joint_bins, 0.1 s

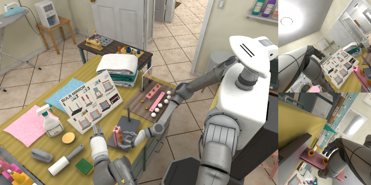R joints 39 9 -86 76 -67 -36 29, 540 230 107, 97 20 -13, -20 98 0, 56, tips 13 15 134, 25 86 136, 6 87 136, -12 45 65. L joints -13 73 11 127 103 -23 -28, 541 384 332, 50 -41 -77, -60 48 -64, 104, tips 9 10 133, 26 -112 135, 6 -113 135, -11 -43 71. Torso joints 892. Base. Camera 157 669 1120, 35 -60 -72, -87 -50 -1

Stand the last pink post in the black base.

125 133 129 139 132 123 128 157 128 128 128 128 128 128 128 128 128 128 128 130 128 128 128 128 128 128 128 255 128 128 128 128 128 128 128 128 128 128 128 128 128 128 128 128
